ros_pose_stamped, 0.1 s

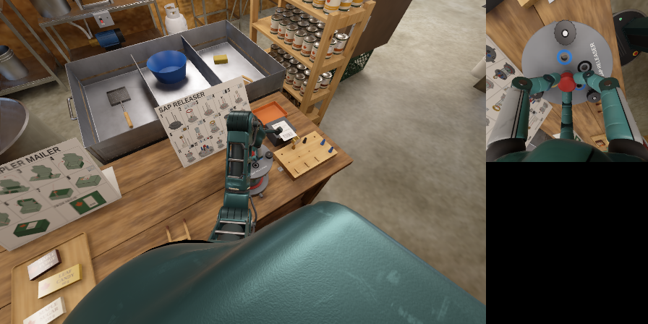R 362 -387 216, -1 -1 -100, -31 95 -1, 24, tips 0 -20 151, 18 10 152, -17 10 151. Base. Head -46 57. Camera 79 -51 840, 37 -39 -84, -72 -69 0
pose: {position: {x: 0.3620, y: -0.3866, z: 0.2157}, orientation: {x: 0.157, y: -0.988, z: 0.006, w: 0.004}}
gripper: {position: 0.0240}
thumb: {thumb_x: 0.0000, thumb_y: -0.0204, thumb_z: 0.1510}
index: {index_x: 0.0178, index_y: 0.0103, index_z: 0.1517}
middle: {middle_x: -0.0173, middle_y: 0.0100, middle_z: 0.1513}
base: {forward: 0.0000, left: 0.0000, turn_left: 0.000}
head: {pan: -0.805, tilt: 1.001}

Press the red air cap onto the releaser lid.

pose: {position: {x: 0.3621, y: -0.3867, z: 0.2161}, orientation: {x: 0.157, y: -0.988, z: 0.006, w: 0.004}}
gripper: {position: 0.0108}
thumb: {thumb_x: 0.0000, thumb_y: -0.0179, thumb_z: 0.1496}
index: {index_x: 0.0138, index_y: 0.0078, index_z: 0.1497}
middle: {middle_x: -0.0133, middle_y: 0.0075, middle_z: 0.1494}
